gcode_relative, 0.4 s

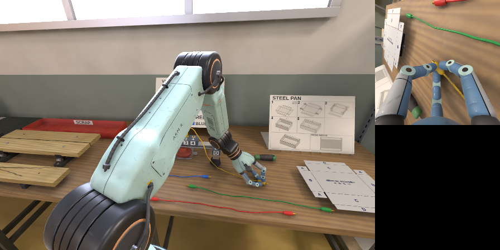R 418 -374 21, -19 -71 -68, 18 65 -73, 9, tips 0 -11 144, 12 5 146, -13 5 146. Base. Camera -146 -159 578, 87 14 -47, 14 -99 -3

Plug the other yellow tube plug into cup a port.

G91 G1 X0.3 Y0.1 Z23.4 A0.0 B0.0 C0.0 S0.0
M100 (index) -1.2 -0.2 0.0
